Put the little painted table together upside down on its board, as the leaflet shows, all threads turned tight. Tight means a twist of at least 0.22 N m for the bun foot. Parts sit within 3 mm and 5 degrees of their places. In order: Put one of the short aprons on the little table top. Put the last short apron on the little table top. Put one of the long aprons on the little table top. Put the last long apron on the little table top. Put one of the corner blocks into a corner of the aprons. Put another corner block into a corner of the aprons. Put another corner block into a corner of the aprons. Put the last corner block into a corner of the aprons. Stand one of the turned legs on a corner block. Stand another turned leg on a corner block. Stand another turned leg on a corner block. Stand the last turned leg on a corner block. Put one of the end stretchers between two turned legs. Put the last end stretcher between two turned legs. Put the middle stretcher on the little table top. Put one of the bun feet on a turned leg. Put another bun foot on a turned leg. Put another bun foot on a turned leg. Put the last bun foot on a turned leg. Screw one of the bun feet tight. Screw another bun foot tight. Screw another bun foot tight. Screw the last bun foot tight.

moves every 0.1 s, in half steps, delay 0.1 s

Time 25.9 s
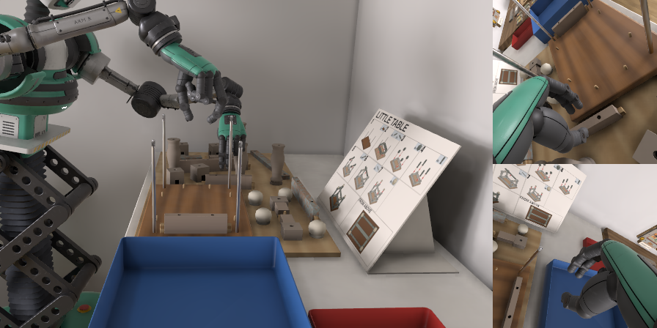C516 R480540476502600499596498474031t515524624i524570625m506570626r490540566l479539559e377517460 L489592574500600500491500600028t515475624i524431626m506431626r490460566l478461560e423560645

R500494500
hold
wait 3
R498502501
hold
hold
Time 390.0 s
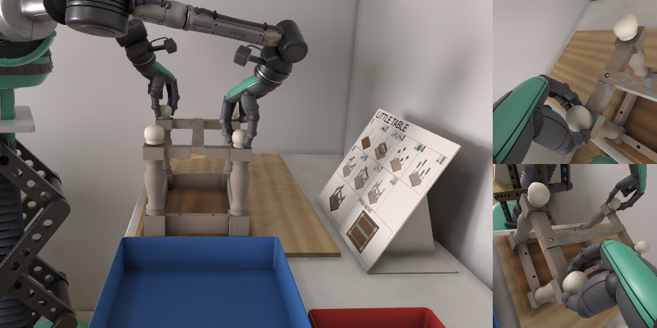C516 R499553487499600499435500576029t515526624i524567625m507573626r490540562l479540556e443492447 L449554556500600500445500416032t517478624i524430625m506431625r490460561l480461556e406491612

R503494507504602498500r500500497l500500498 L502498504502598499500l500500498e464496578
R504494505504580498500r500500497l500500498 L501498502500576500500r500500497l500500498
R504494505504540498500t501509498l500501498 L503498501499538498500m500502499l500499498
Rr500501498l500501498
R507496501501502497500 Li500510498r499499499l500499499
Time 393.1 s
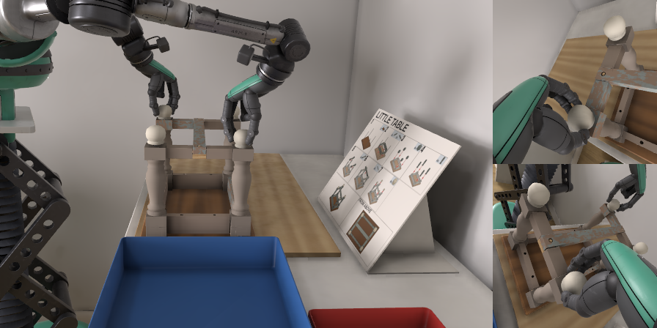C516 R500552487500600500427500569029t516526624i524567625m506573625r490540562l479539556e443492448 L449553556499600500437500422031t517477624i524429626m506433624r490460564l479461557e404490615

R502498504500536500500r500500497l500500498 L502498499499572498500t499475493i499516496m500509497r500500497l500500498
R502498504502556499500 L503496497499556498500t498472491i498517495m500509497r500500497l500500498
R503498503502570499500r499501497l500501498 L502496495500530500500t497472491r500500497l500500498
R504496505502574499500 Lt496473491i498518495l500499498
R507496506502574499500 Lt495473491r500499498l500499498
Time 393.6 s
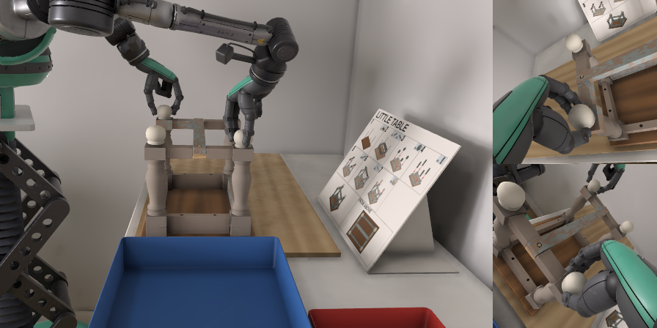C516 R499552487499600499456500590028t514525624i525565625m506572625r490540558l479540553e437493440 L449553556500600501407500463030t520476624i523428626m505434624r491460559l479461554e399487626

R507496506502558499500i497490497r500501499l500501499
R506494504501530497500t507526491i497491497
R505494502501510497500t504524492i498494498r500502499l500501499 Lt500475492i499519495r499499499l500499499
Rt502521493
Rt497516495
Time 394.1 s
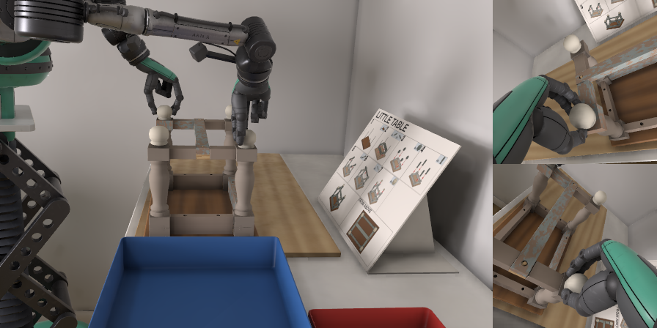C516 R500552488499600499493501600020t520531623i523561624m506571625r490542556l478542551e429495433 L449553556500600501407500464028t514474624i524428626m506435624r490459557l479459552e399487626

Rt495514496i499496499m500485495 L500498500t501475492i497519495m500506498r500499499
Lt507477493i497521494m500507498
R504496500t496510497i500498499m500489497 Lt506484496i497516496m500504499
Rt499504499i500499500m500496499 L501498497500498500500t502495499i499505499m500501500
R504496500502498499500t500500499i500501500m500501500 Lt500501500i500499500m500499500r500501501
R504498500502496499500t500499500i500501500m500502500 L501498497498494501500t500501500i501498500m500498500
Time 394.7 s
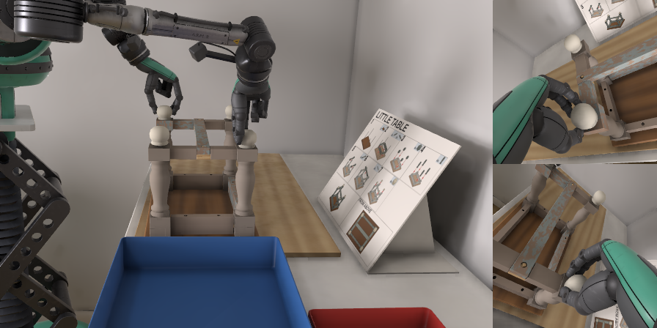C516 R500552488500600500493500600021t521530623i523561624m506571626r490543556l478542551e429495433 L449553556500600501407500464023t509472623i524429626m506438624r490458556l478459551e399487627

R504498498499488498500t499499500i500502500 L499498498498486501500t500501500i501498500m500497500
R503498497499462498500t499498500i500502500m500502500 L499500498500462500500t500502500i500498500m500497500
R501500497500436500500t498493500i500508500m500505499r500499501l500499501 L499500498500436500500t502506500i500495500m500493500r500500501l500501501e529510447
R502502499498422501500t495490500i500511500m500507499r500499502l500500503e560482558 L499500498500422500500t505509501i499496500m500491501r500500504l501502503
R502502499498424501500t494491501i500510501m500503500r500498506l500499504 L500502500501424502500t506507501i499499500r500501503l500502505e527528444
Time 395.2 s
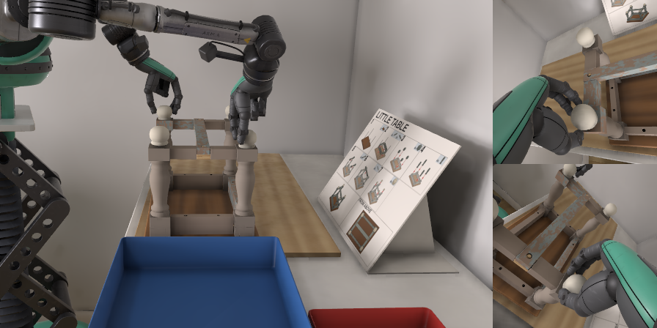C516 R500552488501600500468500595030t521526624i523566624m506575625r490543556l478542551e434494437 L449553556500600500420500441032t508476623i525425626m506433624r490459557l478459551e402488621

R502496499500452500500t496496501i500505501m500499501r500499504l501498506e534484540 L500500500501452502500t504503501m501496501r500501506
R497500499498482501500m500497500r500497504 L496502502l500500502
R498494501r500498503l500500502 L498496501502498499500t501499500m500499500r500499503l501500502
Rt499500500r500499503l500500502 Lt502499500m500499500r500500502
Lr500500502l500500502
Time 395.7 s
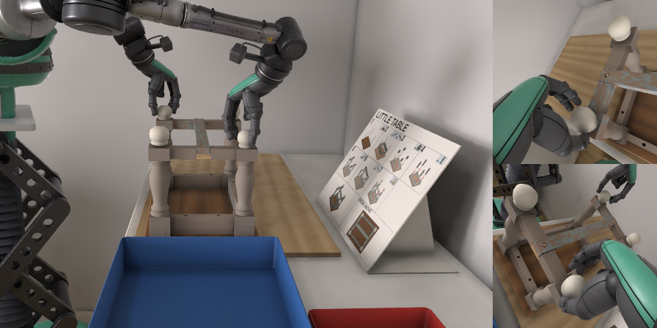C516 R500552487500600500436500577043t516518625i524576625m506577625r490539563l478540558e441491446 L449553556500600500446500416043t514483624i524424626m506425625r490460564l479461557e405491613

Lt501500500l500500502
Rr500501501l501499501
R501500502r500501501 L502498499
Rr500501501
Lt500499500
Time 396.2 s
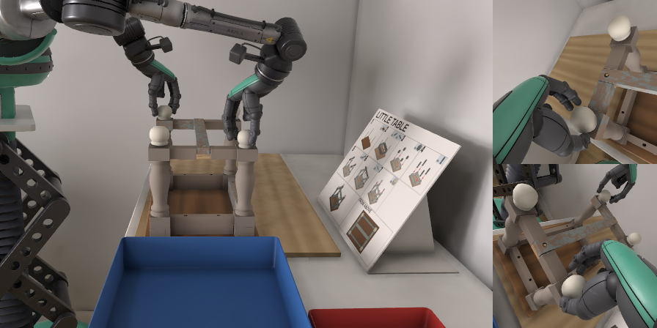C516 R500552488500600500436500577043t515518625i524576625m506576625r490540565l479539560e441491446 L449553555500600501446500416044t515483624i524424626m506424625r490460566l479461559e405491613

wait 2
R504498500t500506500i500494500m500495500 L501500497497500499500i500506499m500505500
R509498500t500510500i500490500m500489500 L503500492m500510500
R509498500501502502500t500505499i500498500m500498500l500500499 Li500506500m500504500
Rt501512497i499497499m500497499r500501498l500500498 Lt500501500i500504500m500505500
R501498502500502500500t501521494i499493498m499491496r500500497l501500497 L499500498500502500500t500499500i499499500m500501500
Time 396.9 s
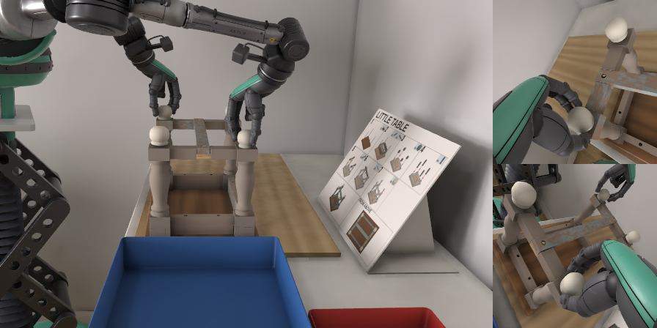C516 R502552488500600500437500577033t516522625i524569626m506572626r490540566l479539560e443491447 L450553554500600500446500416037t515482624i524429625m506431625r490460566l479461559e406492612

Rt501525492i499489497m499487495r500500497 L499500498500506500500t501492499i499503499m500504499r500500499
R499498503502502499500t501526491i499489497m499486495r500500497l501500497 L499500498500522500500t501481496i499508498m500508497r500500497l500499498
Rt501529490i499486496m500484494r500500497 L500498500500538500500t502472492i499514497m499514495l501500497e489480525
Rr500500497l500500498 L500498500499552498500t502472491i498515496m499515494r500500497l501499497
R499496503500504500500r500500497l500500498 L501498502499558498500t500471491i498516496m500516494r500500497l501499498
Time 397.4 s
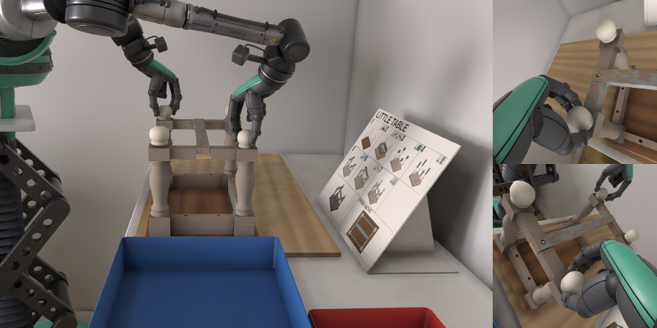C516 R502552487500600501438499578030t516525624i524568625m506572625r490540561l479539556e442492447 L450553554500600500434500425031t517478624i524430625m506432625r490460564l479460557e405490615

R499496503500518500500i498488497m499484495l500501498 L501498502499560498500r500500497l500500498
R500496504500536500500r500501497l500501498 L502496499499556498500t493471491i498517495m501513495r500500497l500500498
R500496504502552499500 L501496497500536500500t490470490r500500497l500500498
R503496505502560499500t505530490l500501499
R503496507502562499500t508530490i498490497m499483494r499501499l500501499 Lt488471490i499517495m501512495r500499498l500499498
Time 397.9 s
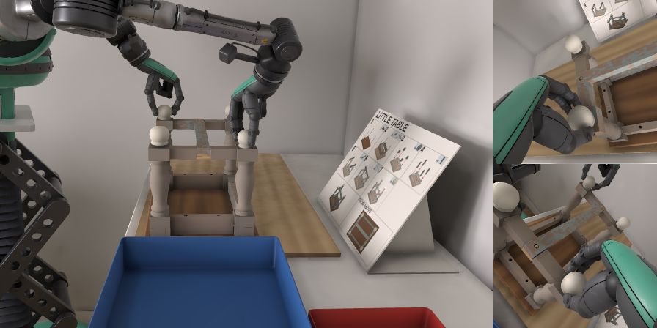C516 R501552487499600500457500590029t511525624i524566625m506572625r491541557l479540552e438493441 L450553555500600500408500462029t524477624i523430625m505435625r491460559l479460554e400488625

R505496506501558497500 Lt487471490
R505496506501538497500t511529490i497491497r499501499l500501499
Lt485471490r499499499l500499499
R506496504502506499500t513528491i497492498m499483494r500502499 L501498497
Lt484471489r499499499
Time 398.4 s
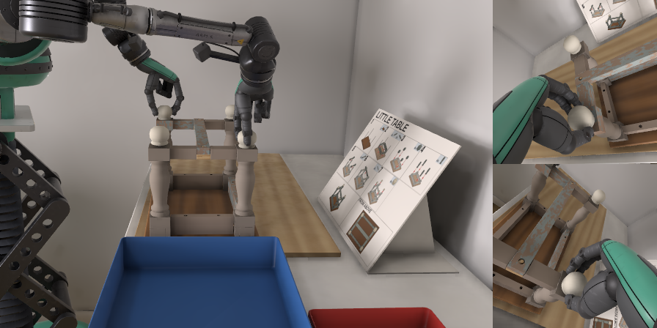C516 R501552488499600499492501600029t509524624i525565624m507572625r490542556l478542551e430495434 L450553555500600500408500462029t523477624i523430625m505435625r490459557l478459552e399488625

hold
Rt499523492 Lt501476493m500511496r500498499
Rt496515495i499496498m499488495 Lt509490499i499511497m500506498r500499499
Rt498505499i500499500m500496499 L498498492500502500500t505505503i500502500m500499500r500501500
R504494500t500499500i500501500m500501500 L498498490t502512504i500496501m500495502
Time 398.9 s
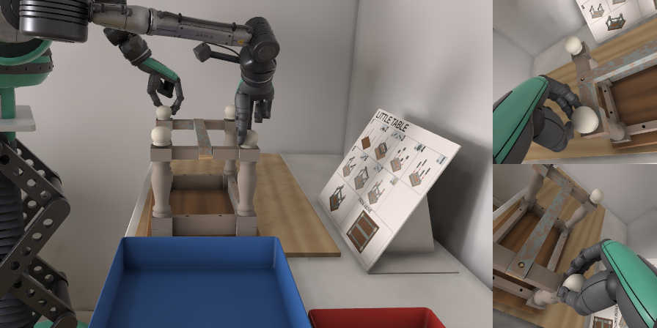C516 R501552488499600500493500600022t523529623i523563624m506570625r490543556l478542551e430495434 L450553555500600500407500463005t501458617i524434625m506442623r490457556l478458551e399488626

Ri500502500m500502500 L498498490t502512503i500496500m500494501
R504492500t499499500i500502500m500502500 L498496492t503510502i500496500m500495501e502492495
R501480497500500500500t499499500i500502500m500503500 L501488497t502506501i500497500m500497500
R498466496500498500500t498494500i500507500m500505500r500499501l500499501 L500478500t504508501i500494500m500493500r500500502l500501501
R497454497t495487500i500514500m500510500r500499502 L499464512t508515502i500490500m500484500r500500504l500500503
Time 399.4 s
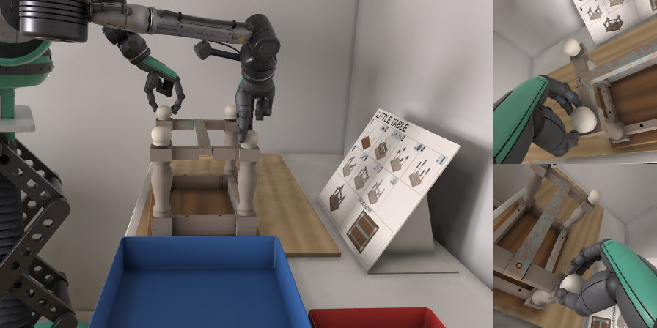C516 R502550488500600500494500600029t523526624i524567624m506573625r490543556l478542551e430495434 L450552554500600500407500464027t502473621i524428625m506434624r490459556l478458551e399486625

R496450500498498501500t494489501i500512501m500507500r500498506l501498505e502488504 L496454526t510512503i500492500m500487501r500501503l500501504
R496466502t494493500m500503500r500499504l501499504e503488505 L496454553t508507502i500496500r500501506
Rr500499506l501498504e502494504 L494466573t505502501l501503504
R498500501t498499500i500501500r500499505l500500504 L497488565498500501500r500500504l501502503
Rr500498503 L499502540t502500500r500500502l501501503
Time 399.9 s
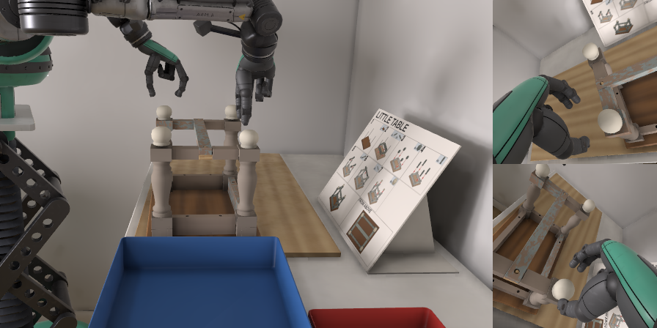C516 R501541488499600499492501600052t516514624i524580625m506582625r490541562l479539556e430493434 L450542564500600500407500464052t513487624i524419625m506419625r490460563l478460556e393482634

Rr500500502l500500502 L499506518r500500502
R501500497r500500501
Ll500500501
hold
hold
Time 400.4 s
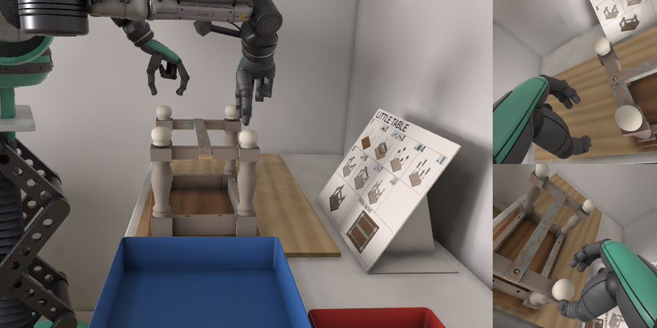C516 R501541488499600499492501600053t516513624i524581625m506581625r490540566l478539559e430493434 L449542569500600500407500464052t515487624i524419625m506419625r490460566l479461559e389483638

hold
hold
R498498501 L498498501
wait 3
B500500497
B500500489
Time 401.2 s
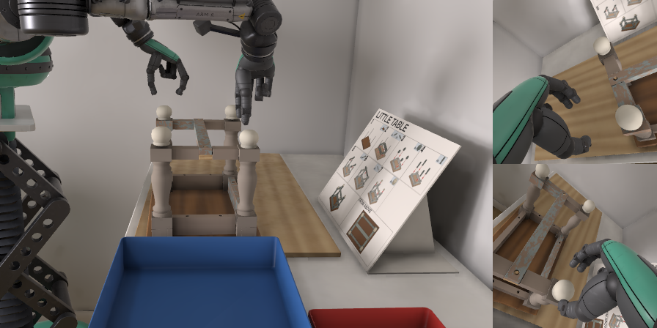C516 R501541488499600499492501600053t516513624i524581625m506581625r490540566l478539559e430493433 L449542570500600500407500464052t515487624i524419625m506419625r490460566l479461560e389483638

B500500477
R499500498 B499500464
B499500452
B499500443
B499500435
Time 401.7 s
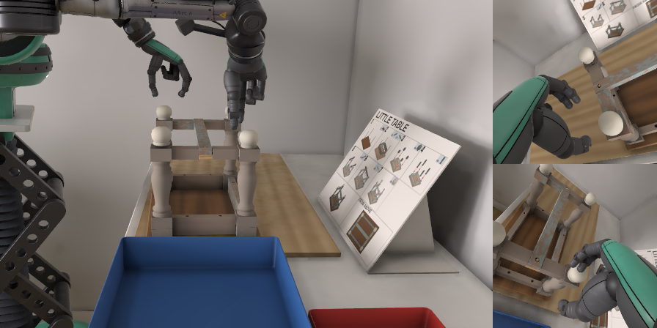C516 R495541473499600499502501600053t516513624i524581625m506581625r490540566l478539559e418493426 L452542560500600499404500473052t515487624i524419625m506419625r490460566l479461560e399483634

B499500428
B499500424
B499499422
B499499422
B499500424
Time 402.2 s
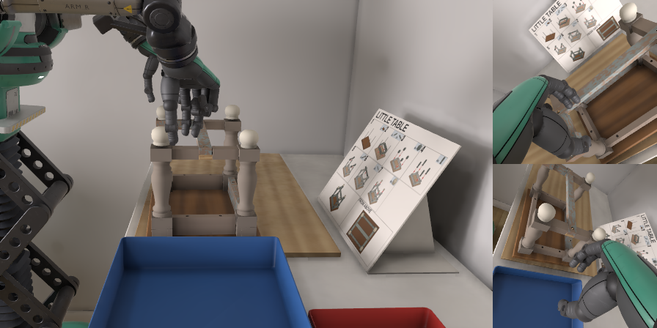C516 R473541438499600500529501596053t516513624i524581625m506581625r490540566l478539559e386493413 L454542533500600500400500499052t515487624i524419625m506419625r490460566l479461560e422483619

B499500428
B499500435
B499500443
L500500500 B499500453
B500499464
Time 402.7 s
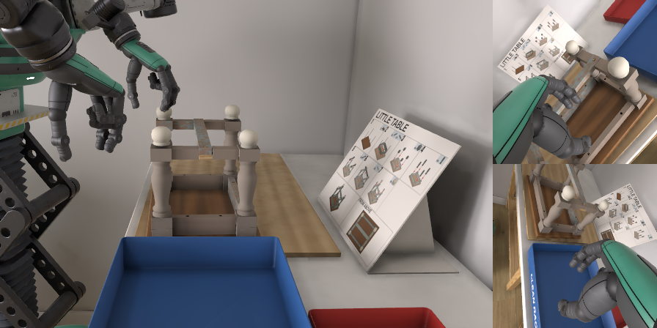C516 R443541411499600500552500586053t516513624i524581625m506581625r490540566l478539559e353493409 L449542508500600500403500525052t515487624i524419625m506419625r490460566l479461560e440483599

B500500476
B500500489
hold
hold
hold
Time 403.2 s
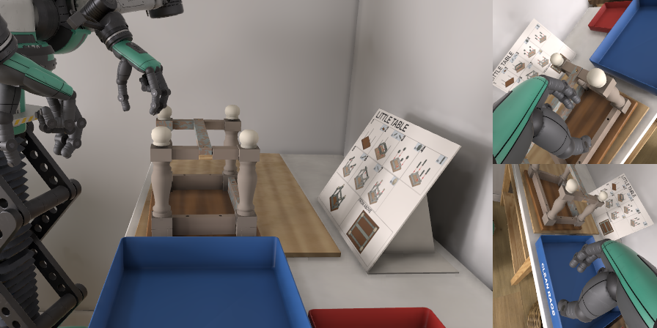C516 R433541404499600500558500581053t516513624i524581625m506581625r490540566l478539559e343493409 L446542500500600500405500532052t515487624i524419625m506419625r490460566l479461560e444483592

hold
R506498523500484500500m500499500 L511498515500482500500
R517498552500466500500 L527498534500462500500
R526498580500448500500 L542498553500442500500
R532496598500434500500 L553498566500430500500e499498507
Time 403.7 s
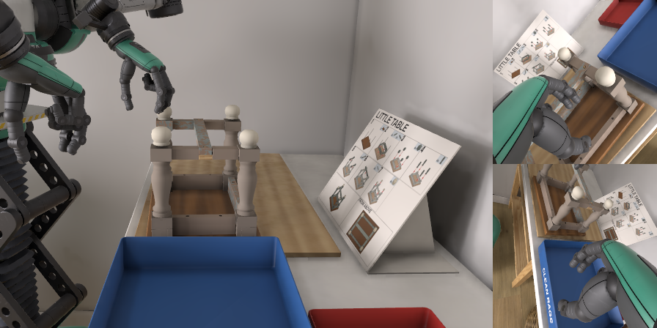C516 R435541409499600500548500588053t516513624i524581625m506581625r490540566l478539559e347492409 L449542503500600500402500519052t515487624i524419625m506419625r490460566l479461560e444483592

R533496606500428500500 L555498572501422502500e499496507
R533496606500428500500 L555496572501420502500e496486502
R533496606500428500500 L552496571503422501500e490460498
R533496606500428500500 L553496568502422499500e484440494
R533496606500428500500 L554496570502420499500e485450491
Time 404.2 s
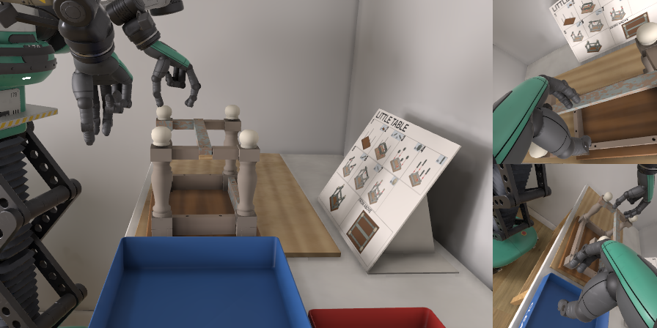C516 R444540436500600499486501599053t516513624i524581625m506581625r490540566l478539559e368487413 L463542521499600499412499453052t515487624i524419625m506419625r490460566l479461560e443479594

R535496605500430500500 L554494570501420502500e486458489
R535498605501430502500 L554496570501422502500e490474493
R533496606500428500500 L556496569501422502500e497494495
R533496606500428500500e589492589 L554498570501422502500e499498494
R532498602500432500500e579494596 L554496570501422502500e504508494
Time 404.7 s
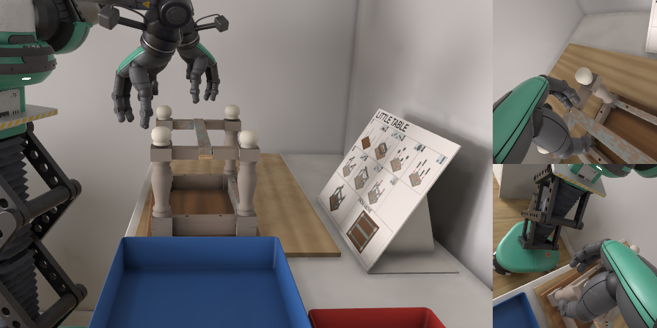C516 R453540464500600500428500569053t516513624i524581625m506581625r490540566l478539559e394485429 L478541540499600499467499406052t515487624i524419625m506419625r490460566l479461560e441471593

R524506577500450500500 L554494570502424499500e507518497
R514516549500468500500 L551500567502426499500e511528495
R507512519499484498500 L538508549500444500500
R502504504 L525516530500464500500
L511512515502484499500
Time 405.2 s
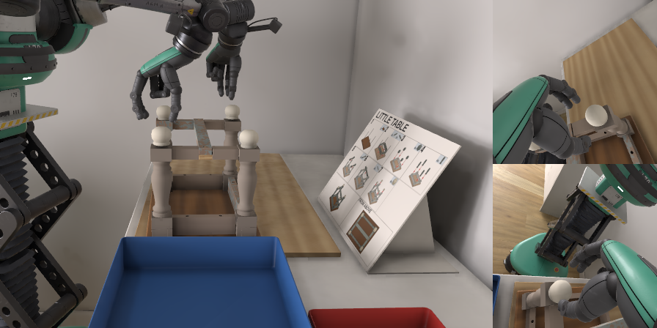C516 R458542482499600500406499535053t515513624i524581625m506581625r490540566l478539559e408485446 L492541557500600499532499405052t515487624i524419625m506419625r490460566l479461560e442475592

hold
L500498500500500500500
hold
hold
hold
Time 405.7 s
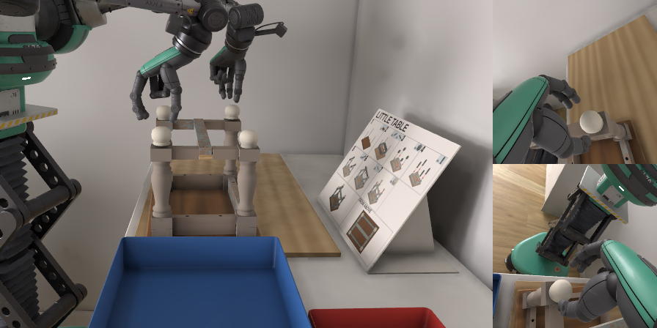C516 R458541482500600500406500535053t515513624i524581625m506581625r490540566l478539559e408485446 L493542559499600500539500408052t515487624i524419625m506419625r490460566l479461560e443477591

hold
R497500499 L497500499
hold
R499500498 L499498498
hold
hold
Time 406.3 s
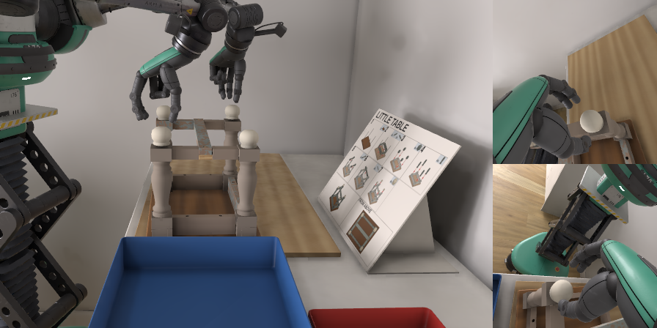C516 R458542481500600500406500535053t515513624i524581625m506581625r490540566l478539559e407485446 L493542558500600500539500408052t515487624i524419625m506419625r490460566l479461560e443477591

hold
R503508501500502500500t500501500i500499500 L501510502t500498500i500501500m500501500
R504520500500504500500t500509499i500496500m500496499r500500499l501500499 L502522504t501491500i499504500m500504500r500500499l500500499
R504532500t499502500i500498500m500498500r500500501l501500500 L502532504502498499500t500498500i500502500m500502500r500499500l501500500
R504536498500502500500t500507500i500496500m500496500r500501500 L501536502t500494500i500504500m500504500
R502532499t500498500i500499500m500499500r500500501l500500501 L500532500t500502500i500501500m500501500l500500501
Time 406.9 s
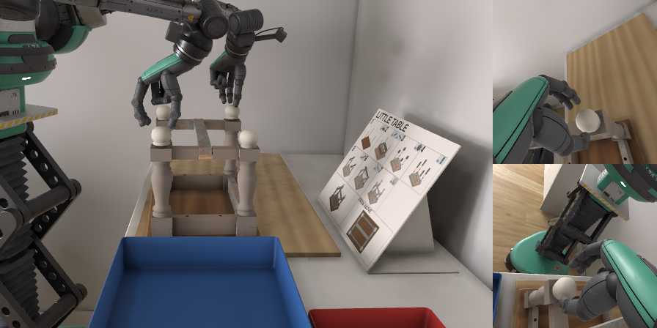C516 R459545481500600500407500537045t515518624i524578625m506578625r490540565l479539559e408487446 L493546559500600500539500408044t515482624i524422625m506422625r490460566l479461559e444479591

R500522500 L500524500t500502500
R500510500m500501500 L500512500
hold
hold
R500500500500502500500t500502500i500497500m500498500 Lt500497500i500503500m500503500r500501500
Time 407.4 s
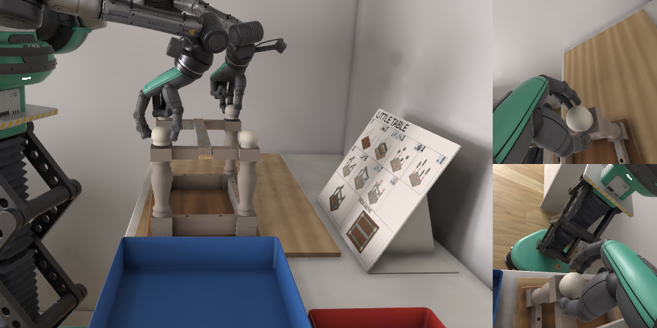C516 R459551481500600500407500537046t515516624i524577625m506577625r490540566l479539560e409490446 L494552559500600500539500408045t515484624i524423625m506423625r490459566l478461560e444482590

Rt500508500i500495500m500492500 L500498500500502500500t500492500i500505500m500505500
R500500500500506500500t500510500i500495500m500490500 L500498500500506500500t500494500i500505500
R498498501500510500500t500504500i500495500m500496500 L498500501500510500500t500496500i500505500m500505500
R498498501500524500500t500498500i500495500m500501500 L498500501499522498500t500502500i500501500m500505500
R498498501502540499500t500502500i500499500m500498500e483496473 L500498500499540498500t500497500i500501500m500501500l501500499e494478516
